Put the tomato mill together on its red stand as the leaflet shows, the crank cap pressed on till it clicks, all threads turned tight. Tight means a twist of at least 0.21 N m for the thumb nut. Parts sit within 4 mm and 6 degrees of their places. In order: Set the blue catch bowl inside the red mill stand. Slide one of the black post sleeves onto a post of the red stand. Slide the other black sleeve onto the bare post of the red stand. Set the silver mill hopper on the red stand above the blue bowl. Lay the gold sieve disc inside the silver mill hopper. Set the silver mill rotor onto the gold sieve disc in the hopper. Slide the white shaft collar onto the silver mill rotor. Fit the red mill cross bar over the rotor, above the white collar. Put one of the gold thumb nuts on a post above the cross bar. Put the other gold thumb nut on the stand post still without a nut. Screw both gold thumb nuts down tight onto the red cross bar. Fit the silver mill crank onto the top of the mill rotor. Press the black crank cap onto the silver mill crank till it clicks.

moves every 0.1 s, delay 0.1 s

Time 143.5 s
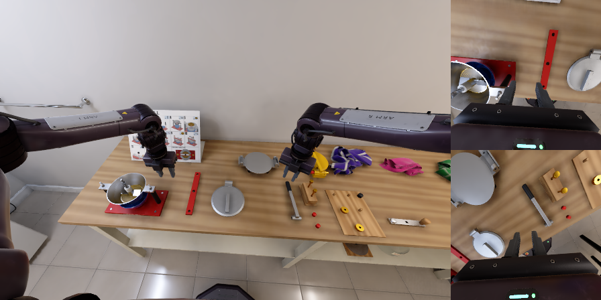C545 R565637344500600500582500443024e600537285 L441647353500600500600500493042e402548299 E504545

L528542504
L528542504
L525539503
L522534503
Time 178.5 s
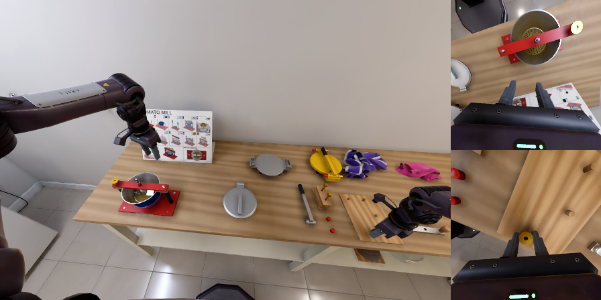C545 R651678304500600500588500547028e626561249 L424624364500600500411500545042e399537296 E504545

R458489509500483500500
R456489509500482500500
R455488510500481500500
R456488510500481500500
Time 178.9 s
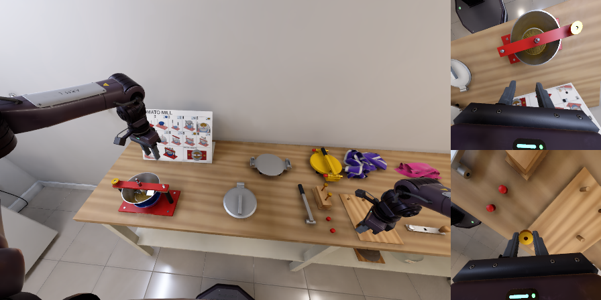C545 R633674309500600500573500568028e627559249 L424624364500600500411500545042e399537296 E504545

R456488509500482500500
R456487509500482501500
R456487509500482501500
R455487509500481500500
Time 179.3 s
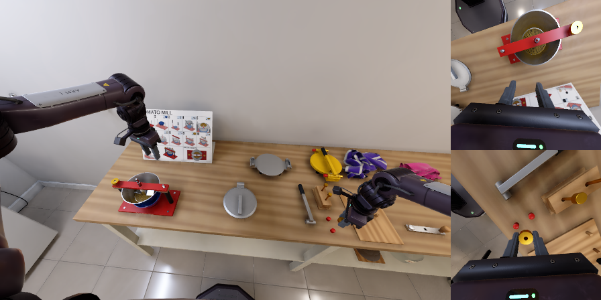C545 R614669314500600500551500586028e625558253 L424624364500600500411500545042e399537296 E504545

R455486509500481500500e491494523
R456486509500482500500
R456486510500482500500
R456487509500482500500
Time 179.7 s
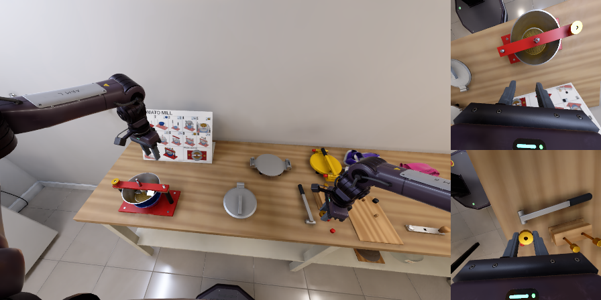C545 R595664318500600500524500597028e622556261 L424625364500600500411500545042e399537296 E504545

R456486509500481500500
R457487509500482501500
R457487509500482501500e480493528 Le504502503
R456486509500481500500
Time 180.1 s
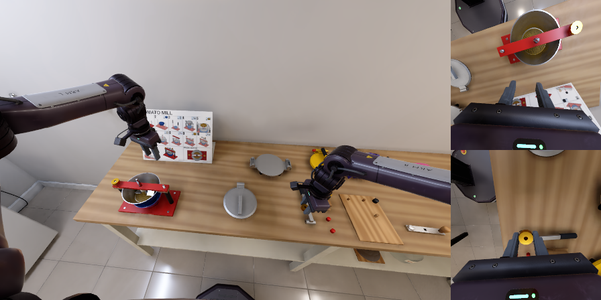C545 R576658323499600500496500600028e615553272 L424625364500600500411500545042e399537296 E504545

R457486509500481500500
R457487509500482500500
R460487509500484500500
R465488507500485500500
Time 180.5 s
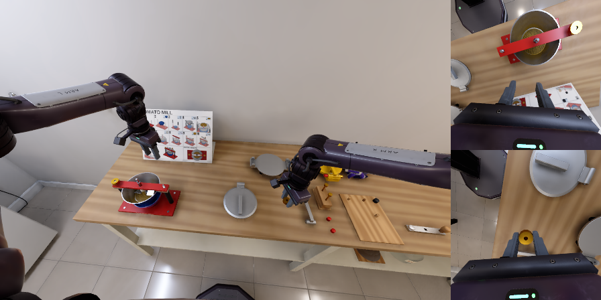C545 R557652328499600500468500595028e605550283 L424624364500600500411500545042e400537295 E504545

R474492504500489501500
R483494502500493501500
R493497501501496500500
hold
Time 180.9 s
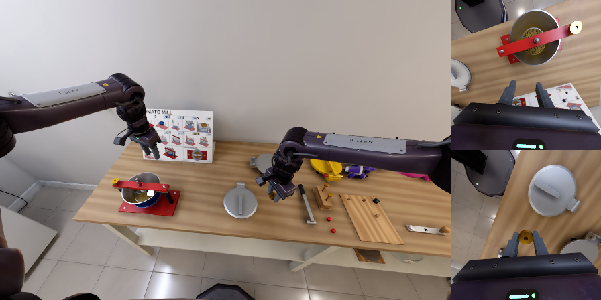C545 R546649330499600500454500589028e600549287 L424624364500600500411500545042e400537295 E504545

R501499499
hold
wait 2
R502500499
hold
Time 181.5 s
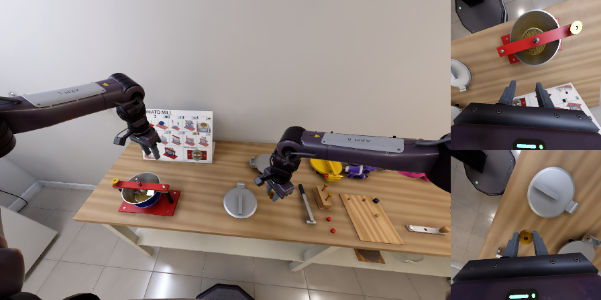C545 R546649330499600500454500589028e600549288 L424624364500600500411500545042e400537295 E504545

hold
hold
B500503502
B501512509
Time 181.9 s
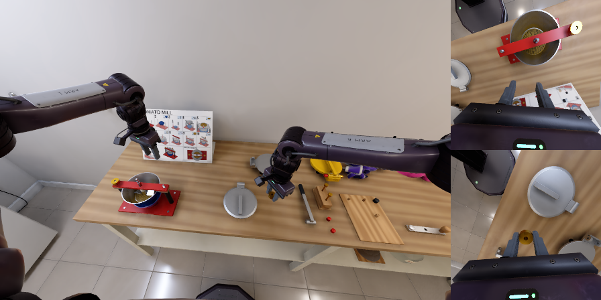C545 R547649330499600500454500589028e599549288 L424624364500600500411500545042e399537295 E504545

B502525519
B502537527
B502545534
B502550537
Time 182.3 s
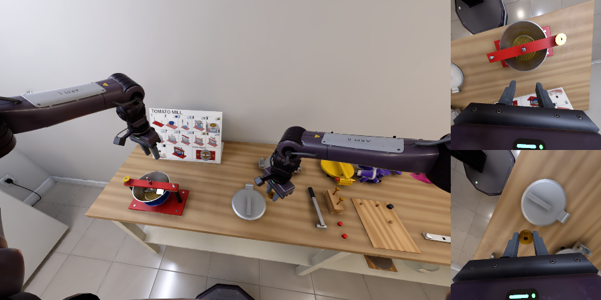C545 R545649331499600500454499589028e593549290 L422624364500600500411500545042e393537294 E504545

B502550538
B502546535
B502539530
B501529522
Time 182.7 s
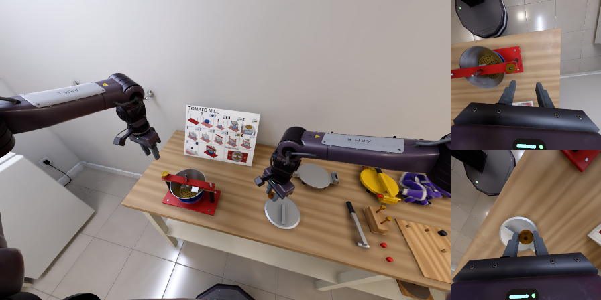C545 R547649330500600500454500589028e599549288 L425625364501600500411501545042e399537294 E504545

B501516512
hold
hold
hold
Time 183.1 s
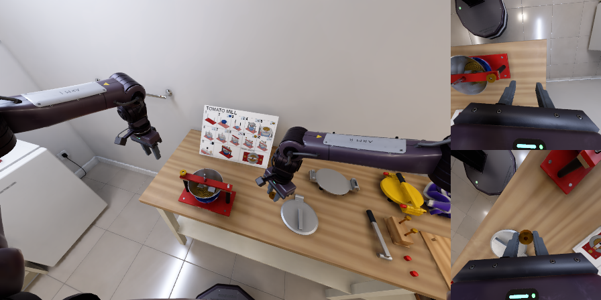C545 R548649330500600500454500589028e602549287 L426624364500600500411500545042e402537296 E504545

hold
hold
hold
hold
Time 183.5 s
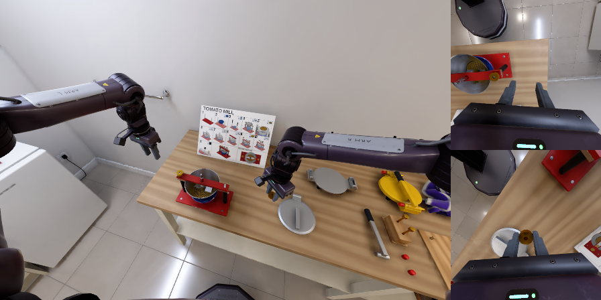C545 R546649330499600500454499589028e599549288 L424624364500600500411500545042e399537295 E504545

hold
hold
R493498501 L510503496500498500500
R481497503 L516508495500495500500
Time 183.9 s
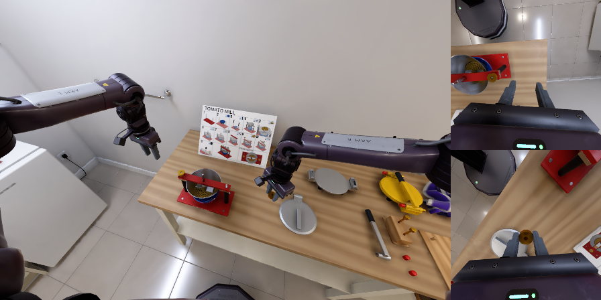C545 R546649331499600500454500589028e599549288 L424624364500600500410500544042e400537296 E504545

R469495506 L522513493500493500500
R461493508 L528517491500491500500
R456490509e460490519 L533520491500489500500
R454488509e457487517 L536521490500489500500
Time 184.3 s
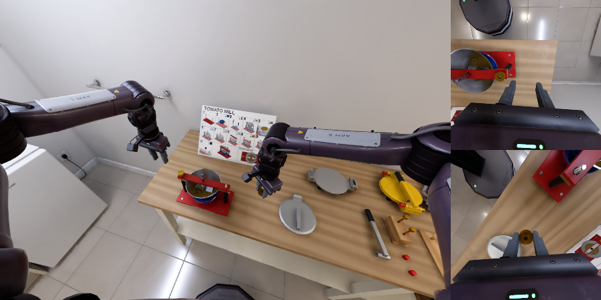C545 R532647334500600500454500589028e586548296 L435631361500600500406500533042e402541298 E504545

R455487509 L534518490500490500500
R456489508 L528515492500492500500
R459491509 L521510494501494500500
R465494507 L514507495500496500500
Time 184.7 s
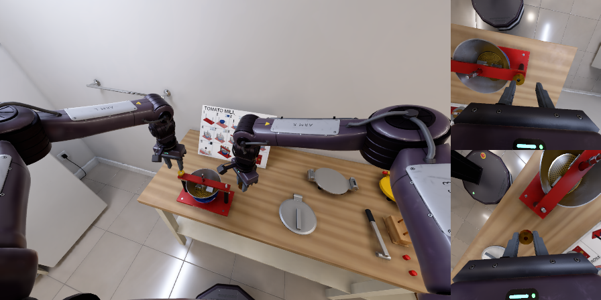C545 R512642339500600500454500589028e568546301 L449639358500600500402500520042e407545302 E504545

R474496504 L507502497500498500500
R483498503
R493499501
hold
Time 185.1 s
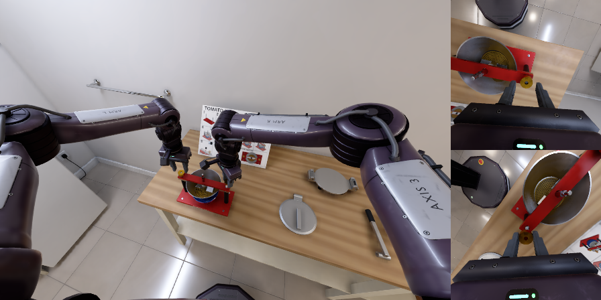C545 R501640342500600500454500589028e560546302 L451640357500600500401500517042e408546302 E504545

hold
R501499498
hold
L501499499
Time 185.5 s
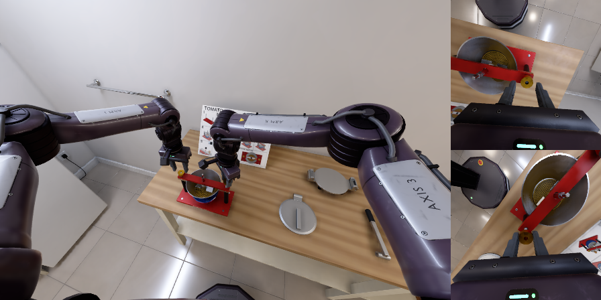C545 R501641342499600500454499589028e559546302 L451640357500600500401500517042e408546302 E504545

hold
R501499498
hold
hold
hold
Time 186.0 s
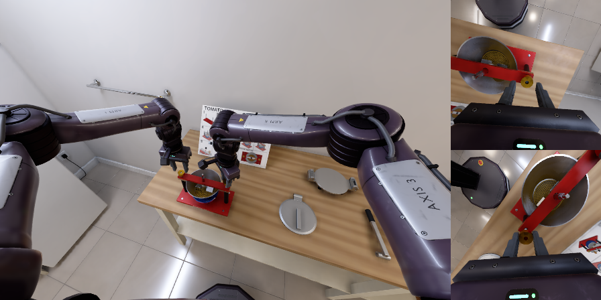C545 R501640341499600500454500589028e559546302 L451640357500600500401500517042e408546302 E504545

R501501498 L500501498
R501503499 L499503497
R501504499 L499504498
R501504498 L500505499
R501504498 L501505498e505502503
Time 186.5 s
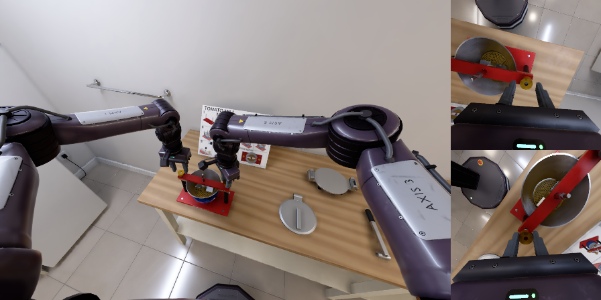C545 R501642341499600500454500589028e559547302 L451642357500600500401500517042e408547302 E504545

R501504499 L501504498e503501502
R501504499 L501504499e503502502
R501504498 L500505498e503503502
R501504499 L501505498e505504503
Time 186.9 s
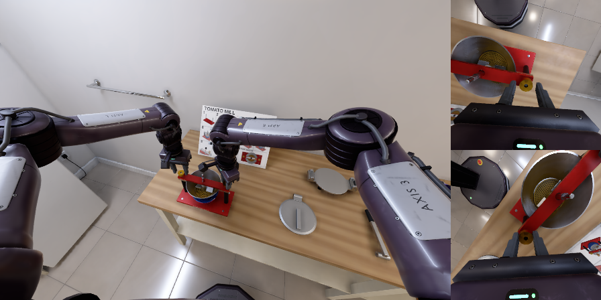C545 R501645341499600500454500589028e559549302 L451645357500600500401500517042e408548303 E504545

R501505499 L501505499e505504503
R501504498 L501504499e505503503
hold
R501500499500501501500 L501500498
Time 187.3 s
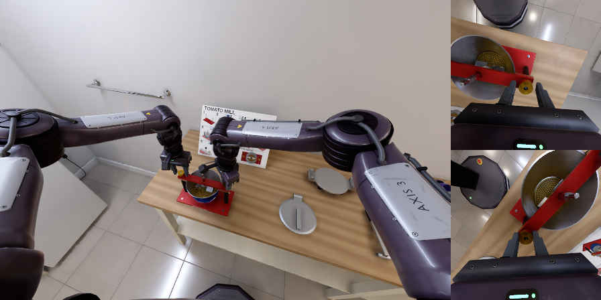C545 R501647341500600500454500589028e558550302 L451647357500600500401500517042e409548303 E504545

hold
hold
R501500499500502500500 L501498499500502500482
R501500499501506500500 L501498499500506500500
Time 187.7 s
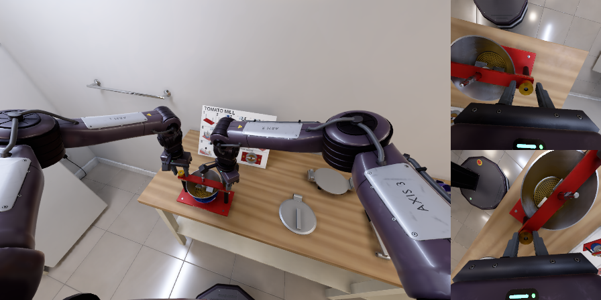C545 R501647342499600500455500589028e558550302 L451647357500600500402500518042e409549303 E504545

R501500499501518500500 L501499499500518500500
R501500499500531500500e497503500 L501500499500530500500
R501500499500543500500e497501500 L500499499500541500500e505492502
R501500499500551500500e496500500 L501499498500549499500
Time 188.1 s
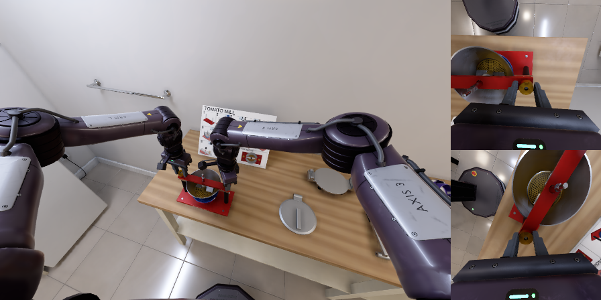C545 R501646342500600500488500599028e558550302 L451647357500600500413500549029e410546303 E504545

R501500499500554500500e495499500 L501499498500552500492
R502500499500554500500 L501499498500553500500e505496502
R502500499500554500500e498505500 L501499498500553500500
R502500499500555500500e496500500 L501499498500552500500e504501502
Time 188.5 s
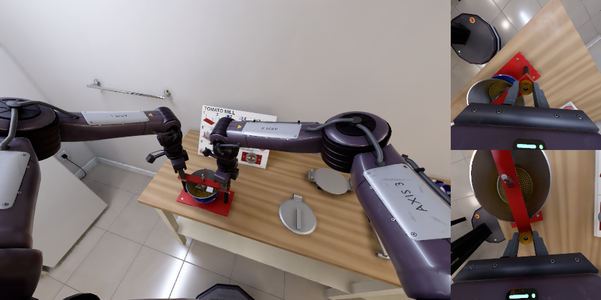C545 R501647342500600500564500577028e558551302 L451647357501600500474500597028e411543303 E504545

R502500499500555500500e496499500 L501499498500553500500e503504502
R502500498500554500500e496501500 L501499498500553500500e504502502
R502500498500555500500e496501500 L501499498500552500500e504501502
R502500498500555500500e496502500 L501499498500552500500e504501502
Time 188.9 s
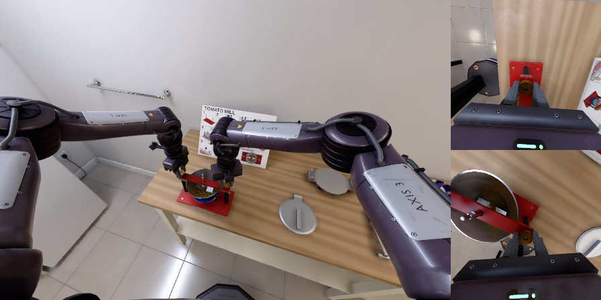C545 R501647342500600500600500505028e558550302 L451647357500600500552500586028e411543303 E504545

R502500498500554500500e496502500 L501499498500553500500e503504502
R501500498500554500500e496501500 L501499498500553500500
R501500498500555500500e496502500 L501499498500552500500e504501502
R501500498500555500500e496501500 L501499498500552500500
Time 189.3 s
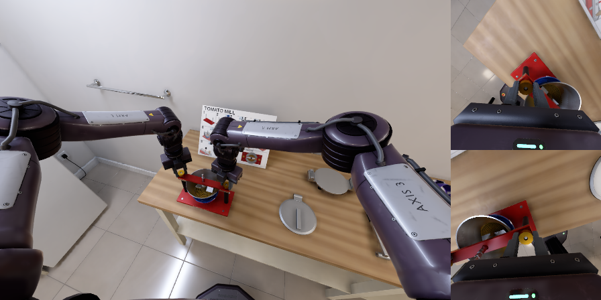C545 R501647342500600500571500429028e558550302 L451647357500600500597500523028e411543303 E504545

R501500498500555500500e496502500 L501499498500553500500e503503502
R501500498500554500500e497505500 L501499499500553500500e500506501
R501500498500554500500e497502500 L501499499500552500504
R501500498500555500500e496500500 L501499499500552500500e504501502
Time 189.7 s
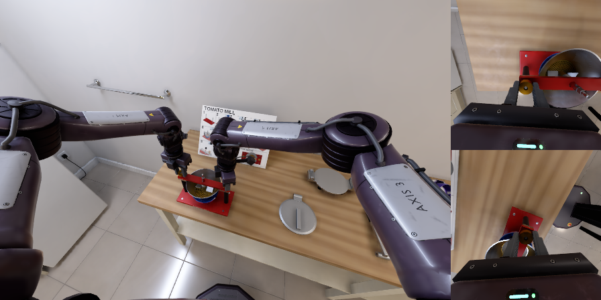C545 R501647342500600500495500400028e558551302 L451647357500600500584500446027e412543304 E504545

R501500498500555500500e497503500 L501499499500553500500e501504501
R500500498500554500500e497503500 L502499499500553500500e503504502
R500500498500554500500e498503501 L502499499500553500500
R500500498500555501500e498503500 L502499498500553500500e504501502
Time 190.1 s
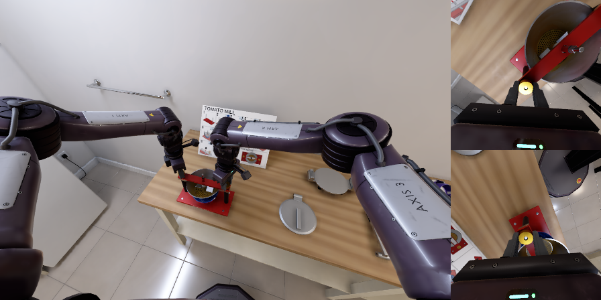C545 R501647341500600500423500436028e558551302 L451647357499600500520500402027e412542304 E504545

R500500499500555501500 L502499498500552500500
R500500499500551500500 L502499498500549500500
R501500499500532501500 L502499498500531500500
hold
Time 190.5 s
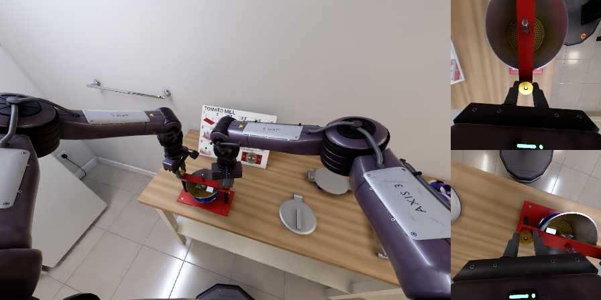C545 R501647341500600500400500507028e560555302 L451647357500600501449500414027e412541304 E504545

hold
R501500498500500500504
hold
R501500498500499500510 L502499498500500500511
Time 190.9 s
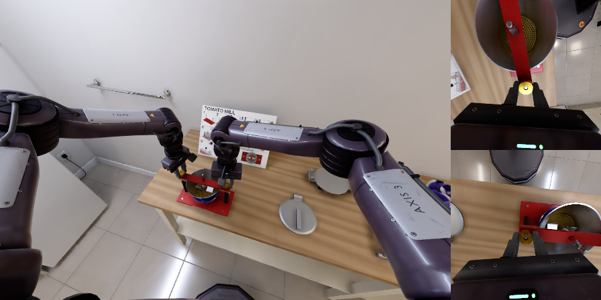C545 R501647341500600500401500511028e560555302 L451647357500600501446500416027e413541304 E504545

R501500498500497500500 L502499498500498500500
R501499499500493500500 L502499498500493500500
R501499499500482500500e494493501 L502499498500481500500
R501499498500470500500 L500499498500469500500
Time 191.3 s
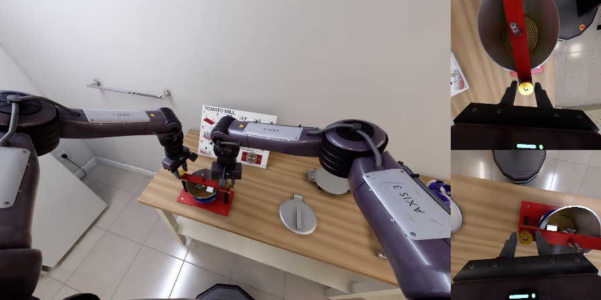C545 R501647341500600499400500497038e559553302 L451647357500600500457500410038e412541304 E504545

R501498498500458501500 L500499499500457500500
R501498499500450501500 L500499499500449500500
R502499499500447500500e490484499 L500499498500447500500
R501499499501446500500 L500499498500446500500
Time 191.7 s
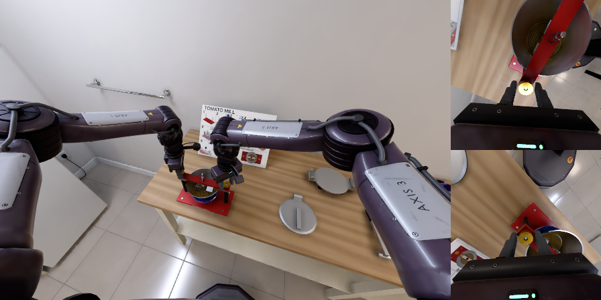C545 R501646341500600499427499432038e557547302 L451647357500600500528500404038e410546303 E504545

R501499498501446500500 L500499499500446500500
R502499498500446500500 L501499499500446500500
R502499499500446500500e488486498 L501498499500446500500e501509501
R501499499500446500500 L501499498500446500500e503503501
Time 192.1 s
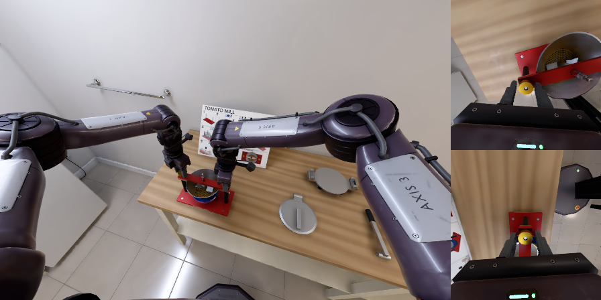C545 R501647341500600500500500400038e554541301 L451647357500600499590500456038e408551303 E504545

R501499499500446500500e491492498 L501499498500446500500
R501499498500446500500e495499500 L501499498500446501500e504501502
R501499499500447500500e497500500 L501498499500446501500e504500502
R502500499500447500500e498503500 L502499498500446500500e503500503
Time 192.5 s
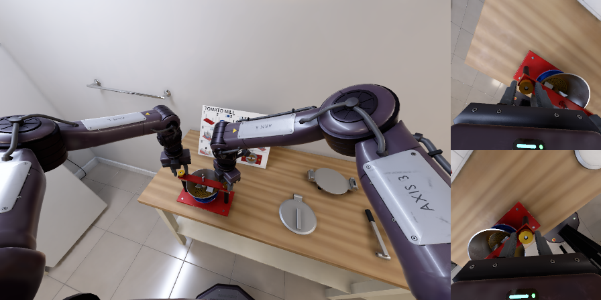C545 R501647341501600500573499432038e552538300 L451647357500600499594500535038e408551303 E504545

R502499499500446500500e498502500 L501499498500446500500e502501502
R501499499500446500500e498502500 L500499498500446500500e503500503
R500499498500446500500e498501500 L500499498500446500500
R500499499500446501500e498501500 L501498499500446501500e503503503
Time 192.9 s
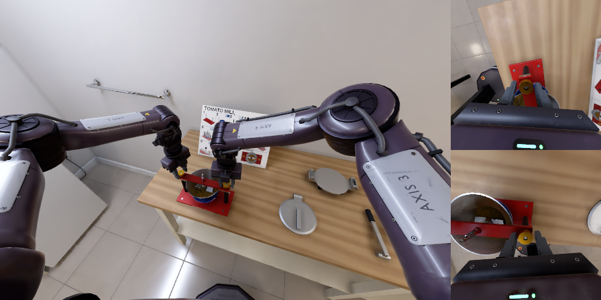C545 R501647342501600500600499508038e552538300 L451647357501600500538500593038e407551302 E504545

R501499499500446500500e499502500 L501499498500446501500e505500504
R502499499500446500500e499503501 L501499499500446500500e503500501
R501499498500446500500e499504501 L501499498500446500500e503501501
R501499499500446500500e498502500 L501499498500445500500e503502502
